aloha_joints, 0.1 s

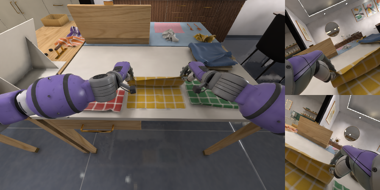R joints 70 62 -54 118 13 -43 70, 588 -198 901, 47 20 -86, 87 5 49, 0, tips 16 44 122, 21 57 125, 4 55 124, -13 53 122. L joints 93 43 -82 117 3 -64 88, 588 57 901, 47 -20 -86, -87 4 -49, 0, tips 14 -44 123, 21 -55 125, 4 -56 124, -13 -50 122. Torso joints 377. Base. Head 0 50. Camera 179 0 1252, 64 0 -77, 0 -100 0
[1.621, 0.747, -1.428, 2.048, 0.055, -1.110, 1.538, 0.00, 0.014, -0.044, 0.123, 0.021, -0.055, 0.125, 0.004, -0.056, 0.124, -0.013, -0.050, 0.122, 1.228, 1.075, -0.943, 2.056, 0.229, -0.753, 1.229, 0.00, 0.016, 0.044, 0.122, 0.021, 0.057, 0.125, 0.004, 0.055, 0.124, -0.013, 0.053, 0.122, 0.377, 0.000, 0.000, 0.000, -0.001, 0.872]

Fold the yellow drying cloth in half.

[1.587, 0.756, -1.468, 2.092, -0.036, -1.151, 1.588, 0.00, 0.017, -0.058, 0.117, 0.020, -0.045, 0.121, 0.004, -0.052, 0.123, -0.013, -0.050, 0.122, 1.134, 1.091, -0.920, 2.103, 0.104, -0.758, 1.301, 0.00, 0.017, 0.056, 0.117, 0.021, 0.048, 0.121, 0.004, 0.053, 0.122, -0.013, 0.053, 0.122, 0.377, 0.000, 0.000, 0.000, 0.000, 0.869]
